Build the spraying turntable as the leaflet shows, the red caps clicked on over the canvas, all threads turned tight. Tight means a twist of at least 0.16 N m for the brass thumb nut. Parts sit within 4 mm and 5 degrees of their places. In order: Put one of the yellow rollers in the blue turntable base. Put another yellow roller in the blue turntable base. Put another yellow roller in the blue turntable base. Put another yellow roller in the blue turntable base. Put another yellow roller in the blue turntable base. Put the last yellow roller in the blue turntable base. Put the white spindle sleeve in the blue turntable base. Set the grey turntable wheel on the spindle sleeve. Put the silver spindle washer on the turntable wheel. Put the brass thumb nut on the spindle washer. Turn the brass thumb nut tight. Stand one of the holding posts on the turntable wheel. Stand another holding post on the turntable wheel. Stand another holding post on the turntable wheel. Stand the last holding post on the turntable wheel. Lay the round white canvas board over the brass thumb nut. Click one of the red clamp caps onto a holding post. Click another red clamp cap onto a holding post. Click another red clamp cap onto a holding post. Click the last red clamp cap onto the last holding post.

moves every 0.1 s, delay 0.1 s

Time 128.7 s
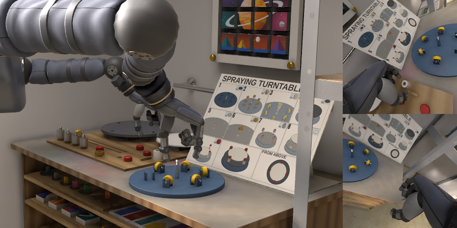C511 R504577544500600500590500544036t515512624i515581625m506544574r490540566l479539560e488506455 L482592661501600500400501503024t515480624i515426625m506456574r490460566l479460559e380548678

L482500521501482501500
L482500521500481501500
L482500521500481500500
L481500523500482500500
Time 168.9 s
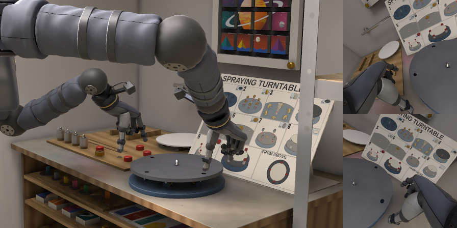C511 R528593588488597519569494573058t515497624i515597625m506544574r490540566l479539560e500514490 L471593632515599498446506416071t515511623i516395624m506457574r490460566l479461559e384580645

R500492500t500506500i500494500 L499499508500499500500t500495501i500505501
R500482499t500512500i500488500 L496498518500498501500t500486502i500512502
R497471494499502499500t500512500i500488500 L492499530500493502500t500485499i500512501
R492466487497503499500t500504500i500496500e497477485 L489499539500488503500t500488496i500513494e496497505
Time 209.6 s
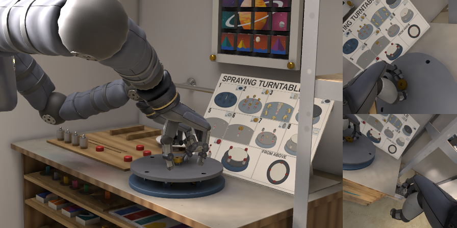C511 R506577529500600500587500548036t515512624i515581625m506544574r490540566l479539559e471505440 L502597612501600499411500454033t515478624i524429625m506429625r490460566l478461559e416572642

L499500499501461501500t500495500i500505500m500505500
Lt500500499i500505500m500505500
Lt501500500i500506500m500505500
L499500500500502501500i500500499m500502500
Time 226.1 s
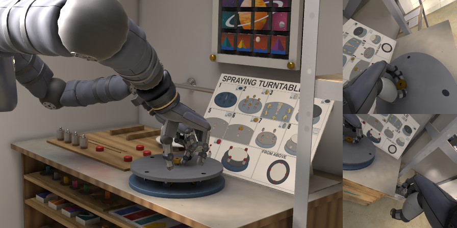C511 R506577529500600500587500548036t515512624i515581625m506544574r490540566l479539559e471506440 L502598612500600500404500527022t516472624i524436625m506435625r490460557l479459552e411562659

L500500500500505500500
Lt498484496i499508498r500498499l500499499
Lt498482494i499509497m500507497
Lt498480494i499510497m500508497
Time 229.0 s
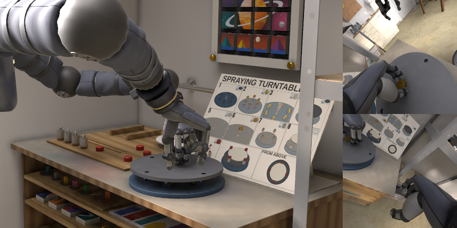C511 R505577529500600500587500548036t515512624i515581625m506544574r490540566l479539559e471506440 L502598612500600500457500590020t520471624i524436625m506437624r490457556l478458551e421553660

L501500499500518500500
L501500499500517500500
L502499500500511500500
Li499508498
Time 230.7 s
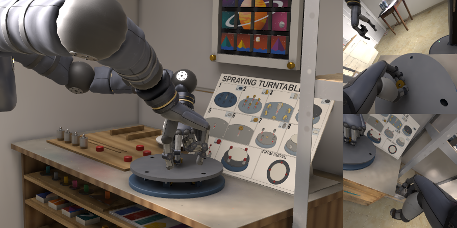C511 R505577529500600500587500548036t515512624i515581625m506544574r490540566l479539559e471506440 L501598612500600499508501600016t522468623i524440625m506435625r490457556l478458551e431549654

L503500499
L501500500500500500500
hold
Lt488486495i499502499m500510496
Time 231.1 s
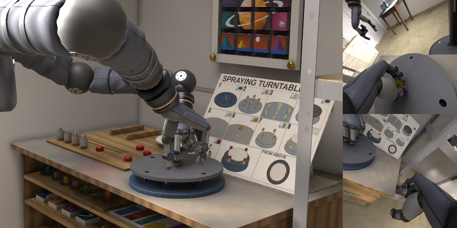C511 R505577529500600500587500548036t515512624i515581625m506544574r490540566l479539559e471506440 L501598612500600498507502600015t520467623i524440624m506434625r490457556l478458551e431550654

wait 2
Lt494493498i500501500m500506498
Lt500500499i501500500m500501500
Lt500501500i500499500m500498500
Lt499503500i500497500m500497500
Lt498503500i500496500m500496500
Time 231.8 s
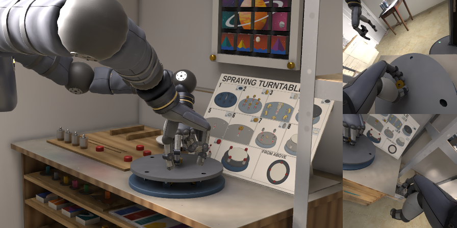C511 R505577529500600500588500548036t515512624i515581625m506544574r490540566l479539559e471506440 L501598612500600498508502600018t522469623i524439624m506433625r490457556l478458551e431550654

Lt496507500i500491500m500494500r500501502l500501501
Lt494509501i500492501m500497500r500503503l501502505
Lt494507501i499494501r500502506l500501503
Lt496503501r500501504l501502505
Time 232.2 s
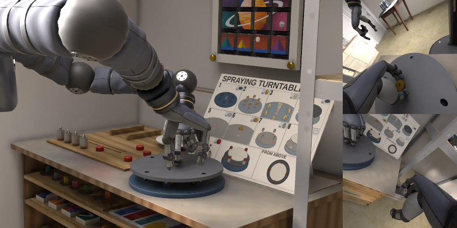C511 R506577529500600500588500548036t515512624i515581625m506544574r490540566l479539559e471506440 L501598612500600499508501600033t518477624i524430625m506428625r490459558l478460554e431550654

Li500498500r500500503l501501504
Li500499500r500500502
Lr500500502l500500502
Lr500500502l500500502
Lr500500502
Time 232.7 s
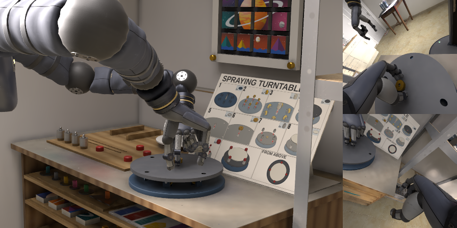C511 R506577529500600500587500548036t515512624i515581625m506544574r490540566l479539559e471506440 L501598612500600499508501600036t515479624i524428625m506428625r490460564l479461558e431550654

Lr500500502
L502500499
L507499498501501500500
L509498498t500495500i500505500m500505500
hold
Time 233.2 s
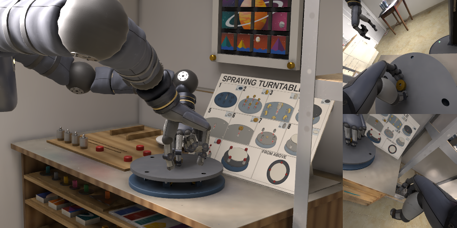C511 R505577529500600500587500548036t515512624i515581625m506544574r490540566l479539559e471506440 L502598611500600499508501600036t515479624i524428625m506428625r490460566l479461560e432549653

Lt500495500i500505500m500505500
Lt500500499i500505500m500505500
Lt500501500i500505500m500505500
Li500501500m500505500
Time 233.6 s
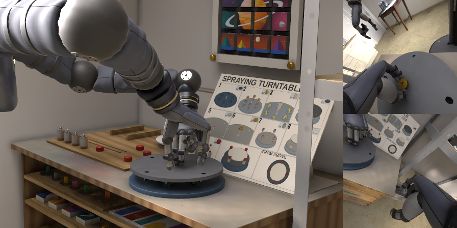C511 R506577529500600500587500548036t515512624i515581625m506544574r490540566l479539559e471506440 L504598611500600500509500600027t515475625i524433626m506434625r490460566l479461560e434548652

Lm500505500
Lm500505500
Lm500505500
Lt500497500i500502500m500501500
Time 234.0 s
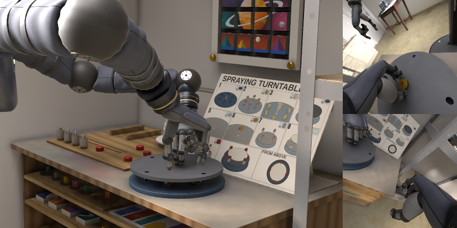C511 R506577529500600500587500548036t515512624i515581625m506544574r490540566l479539559e471506440 L504598611500600500509500600025t515477625i524434626m506440625r490460566l479461560e434548652

Lt501491498i499505499m500503498r500500499l500500499
Lt501488497i499506498m500504497r500500497l500500497
L500500500500504500500t501488497i499506498m500505497l501500497
L500500500500510499500t502488497i499508498m500505498r500500497
L500500500500515499500t502486497i499509498m500506498r500500497l501499498
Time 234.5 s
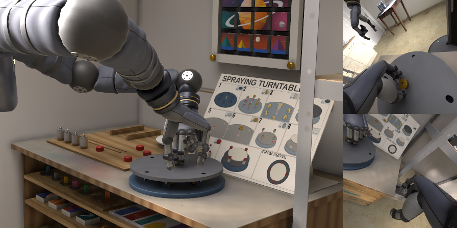C511 R506577529500600500587500548036t515512624i515581625m506544574r490540566l479539559e471506440 L504598611500600500511500599020t515473624i524435625m506442625r490460563l479461557e434548651

L499500500500516500500l500500498
L499500500500516501500t500487497i499510497r500500497l500500498
L499500500501516500500t500485496i499511497r500500497l500500498
L499500501501516500500t499483495i498512496m499505497l500499498
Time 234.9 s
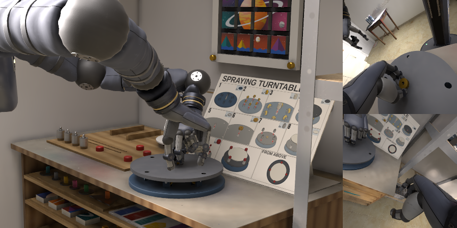C511 R506577529500600500588500548036t515512624i515581625m506544574r490540566l479539559e471506440 L504598611500600499533501594018t516472624i524434626m506444624r490460560l479460555e439545646

L498500501500516500500t499481494i498513496r500499498l500499498
L498499501500513500500l500499498
Lt498481494i499516495m500505498r499499499
Lr499499499l500499499
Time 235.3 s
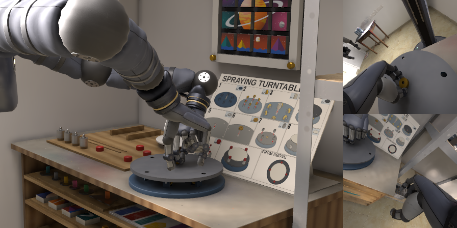C511 R506577529500600500588500548036t515512624i515581625m506544574r490540566l479539559e471506440 L504598611500600499554500584016t518471624i523434626m505446623r491459557l479459552e444542641

hold
hold
L499500500500500500500t496480494m501503499r500498499
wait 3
Lt495483495i498513496
Lt498493498i499506498m500501499
Lt500501500i500499500m500499500
Lt500502500i500498500m500498500
Lt500503500i500497500m500496500
Lt500503500i500496500m500495500
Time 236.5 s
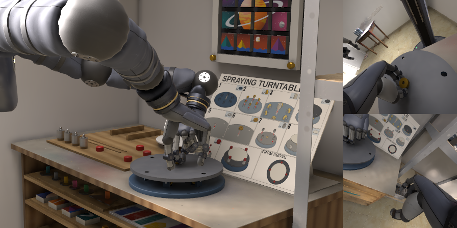C511 R506577529500600500587500548036t515512624i515581625m506544574r490540566l479539559e471506440 L504598611500600499554500584019t518473624i524433626m506446624r490457556l478458551e444542641

Lt499509500i500491500m500480501r500502503l500502502
Lm500475501r500503504l501502503
Lt498506500m500481501r500502507l501502506
Lm500495501
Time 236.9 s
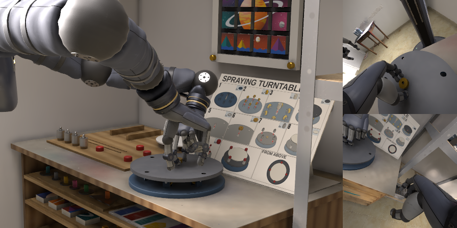C511 R506577529500600500587500548036t515512624i515581625m506544574r490540566l479539559e471506440 L504598611500600500554500584039t517481624i524425626m506428625r490459558l478460553e444542641

L500499500m500502501r500501503
L497492502r500500502l500500502
L494484503r500500502l500500502
L495486503500485500500r500500502
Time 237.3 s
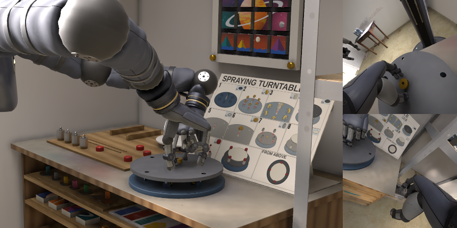C511 R506577529500600500587500548036t515512624i515581625m506544574r490540566l479539559e471506440 L503597611500600500554500584045t515483624i524423626m506423626r490460564l479461558e444542642

L497494501500465500500
L499500501500455501500r500500501
L500500501500453500500
L500500500500453500500e463514527
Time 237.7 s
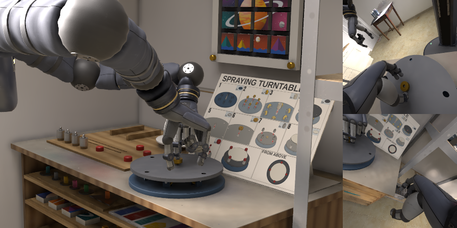C511 R506577529500600500587500548036t515512624i515581625m506544574r490540566l479539559e471506440 L502593612500600500514500599045t515483624i524423626m506423626r490460566l479461559e433548652

L499500500499453500500
L499500500499453500500
L499500499500453500500
L500500499500453500500
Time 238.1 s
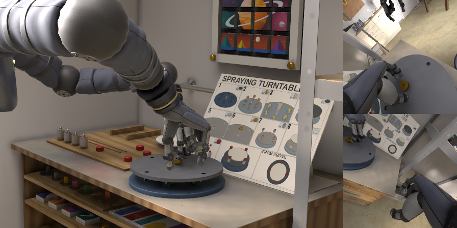C511 R506577529500600500587500548036t515512624i515581625m506544574r490540566l479539559e471506440 L502593612500600500446500584045t515483624i524423626m506423626r490460566l479461559e418553662

L500500499500453500500e486516495
L500500499500453500500
L501500500500454500500
L501500501500468500500
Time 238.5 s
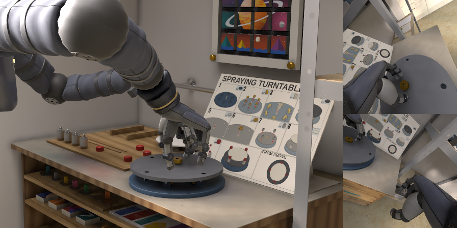C511 R506577529500600500587500548036t515512624i515581625m506544574r490540566l479539559e471505440 L502593612500600500404500528045t515483624i524423626m506423626r490460566l479461559e412560661

L500500500500487500500
L500500500
hold
hold
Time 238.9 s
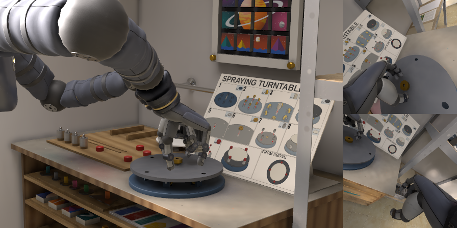C511 R506577529500600500587500548036t515512624i515581625m506544574r490540566l479539559e471506440 L502593612500600500400500500045t515483624i524423626m506423626r490460566l479461559e413563657

Le498510491
Le495520480
Le493524473
Le494523469
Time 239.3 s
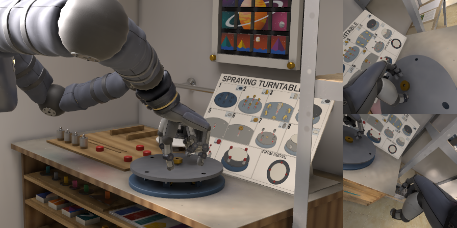C511 R506577529500600500587500548036t515512624i515581625m506544574r490540566l479539559e471506440 L502593612500600500400500500045t515483624i524423626m506423626r490460566l479461559e412568653

Le495522467
Le496520466
Le497517467
hold
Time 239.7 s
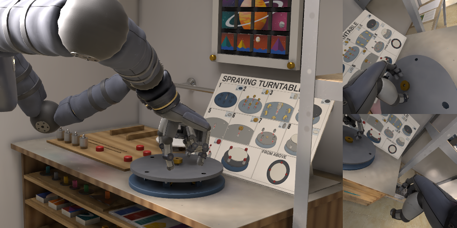C511 R505577529500600500587500548036t515512624i515581625m506544574r490540566l479539559e471506440 L502593612500600499400500500045t515483624i524423626m506423626r490460566l479461559e409577638

hold
hold
L496497506
L491494513500499500500
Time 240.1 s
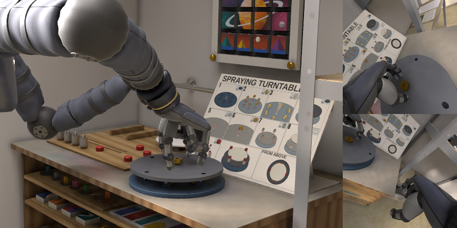C511 R506577529500600500587500548036t515512624i515581625m506544574r490540566l479539559e471506440 L502593612500600500400500500045t515483624i524423626m506423626r490460566l479461559e409579634

L483495525500495500500
L476498536500490500500
L472499542500487500500e471505511
L470499544500484500500e470504510
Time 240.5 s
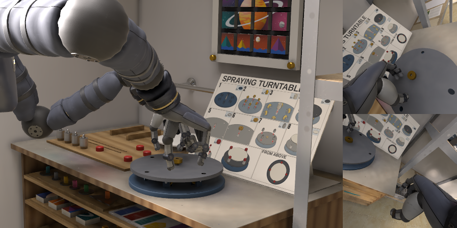C511 R506577529500600500587500548036t515512624i515581625m506544574r490540566l479539559e471506440 L495591622500600500400500492045t515483624i524423626m506423626r490460566l479461559e402580639

L470500544500482500500
L472500543500482501500
L473500541500482501500
L473501540501481500500
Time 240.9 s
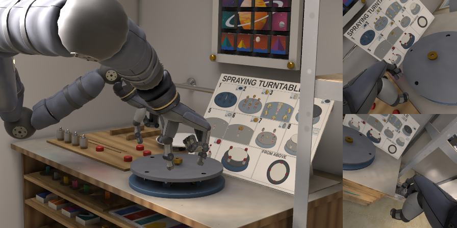C511 R506577529500600500587500548036t515512624i515581625m506544574r490540566l479539559e471506440 L482591641500600499406500467045t515483624i524423626m506423626r490460566l479461559e389581643

L474501540501481500500
L474500539500482501500
L474500539500482501500
L474500538500481500500
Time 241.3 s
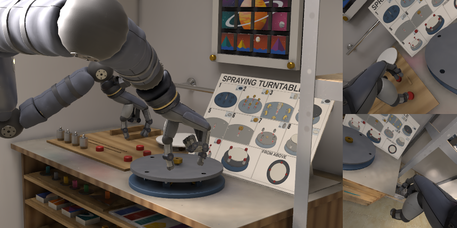C511 R505577529500600500587500548036t515512624i515581625m506544574r490540566l479539559e471506440 L470591659500600499419500442045t515483624i524423626m506423626r490460566l479461559e380581645

L471500538501481500500
L468500537501482501500
L464500535500482501500
L460500533500482500500
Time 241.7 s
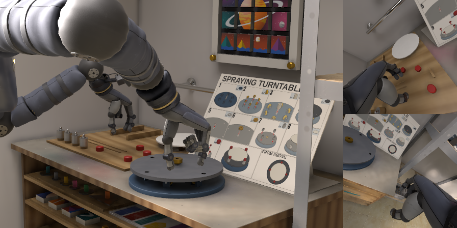C511 R506577529500600500587500548036t515512624i515581625m506544574r490540566l479539559e471506440 L457591676500600500438500421045t515483624i524423626m506423626r490460566l479461559e372581646

L456500530500483500500
L455501528500485501500
L456503526501489501500
L461506523501494500500
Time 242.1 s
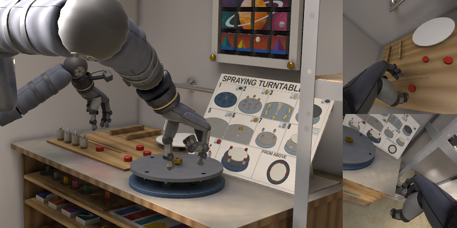C511 R505577529500600500587500548036t515512624i515581625m506544574r490540566l479539559e471506440 L439591689500600499461499408045t515483624i524423626m506423626r490460566l479461559e361580644

L474510515
L487513507
L495510503500500501500
hold
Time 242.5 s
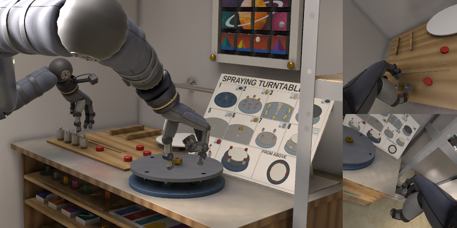C511 R505577529500600500587500548036t515512624i515581625m506544574r490540566l479539559e471506440 L426595697501600500465500406045t515483624i524423626m506423626r490460566l479461559e352579640

hold
hold
L501504498t500497500i499502500m500502500
L502510497t500493499i499505499m500504499r500500498l500500499
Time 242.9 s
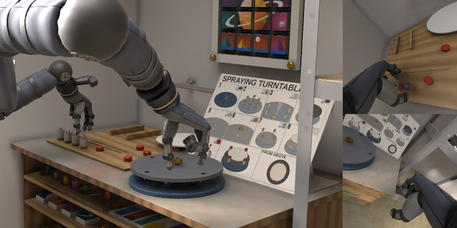C511 R506577529500600500587500548036t515512624i515581625m506544574r490540566l479539559e471506440 L426596697500600500465500406045t515483624i524423626m506423626r490460566l479461559e351579640

L502515497t500498500i500502500m500501500r499500500l501500500
L501518498m501500500r500500501
L501515499m500499500r500500501l500500501
L500510499
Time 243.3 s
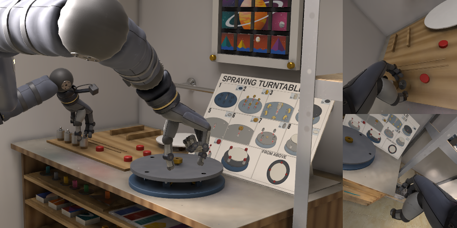C511 R506577529500600500587500548036t515512624i515581625m506544574r490540566l479539559e471506440 L427603696500600500466500406040t515480624i524426626m506425625r490460566l479461559e351580637

L500505500
hold
L500500500
Lt500496500i500505500m500504500
Lt500495500i500506500
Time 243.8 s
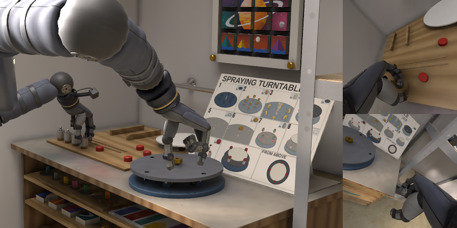C511 R506577529500600500587500548036t515512624i515581625m506544574r490540566l479539559e471506440 L427605696500600500466500406040t515480624i524426626m506425625r490460566l478461560e351581636

Lt500495500i500506500m500505500
Lt500496500i500506500m500505500
Lt500496500i500506500m500504500
Lt500496500i500506500m500505500
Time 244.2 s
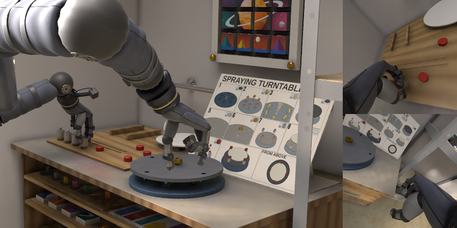C511 R506577529500600500587500548036t515512624i515581625m506544574r490540566l479539559e471506440 L427605696500600500465500406027t515475624i524434626m506432625r490460566l478461560e350581636

Lt500496500i500502499m500505500
Lt500501500m500505500
Lt500497499i499504499m500500499
Lt500492498i499507499m500501499r500500499l501500498
